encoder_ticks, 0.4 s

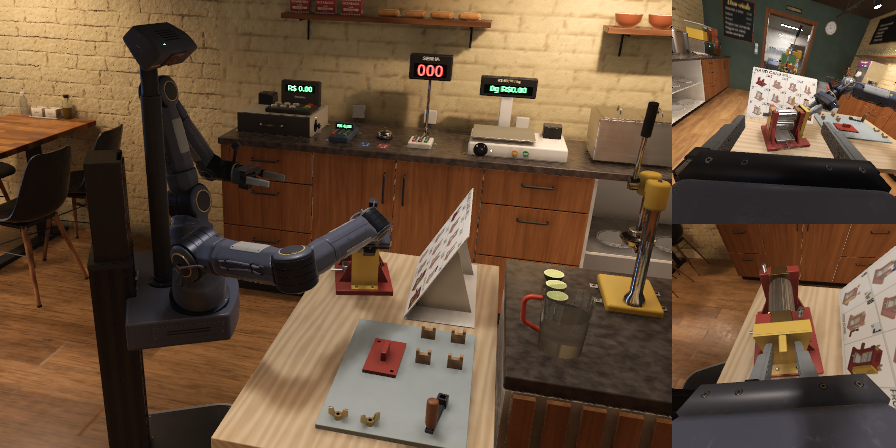R joints 51 63 80 92 136 -55 -48, 541 -115 148, 19 75 -64, 97 -25 0, 30. L joints 47 -17 -2 150 84 73 38, 327 203 266, 82 -57 -7, -56 -82 11, 110. Torso joints 482. Base. Camera -22 -1740 886, 26 90 -36, 96 -27 3
2624,2768,2964,3098,3595,1426,1498,30,2582,1855,2021,3757,3003,2879,2484,110,482,0,0,2048

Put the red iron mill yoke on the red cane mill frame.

2652,2752,2992,3093,3615,1393,1485,30,2582,1855,2020,3757,3003,2879,2484,110,482,0,0,2048
